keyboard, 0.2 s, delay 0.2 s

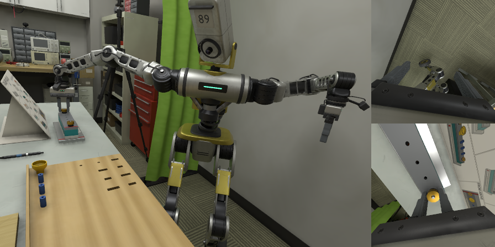R -623 349 1140, 0 100 0, -92 0 -38, 27. L 564 234 779, 0 100 0, -60 0 -80, 110. Base. Camera 441, 3 30 95, 99 -11 0

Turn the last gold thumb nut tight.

R> e1 x10
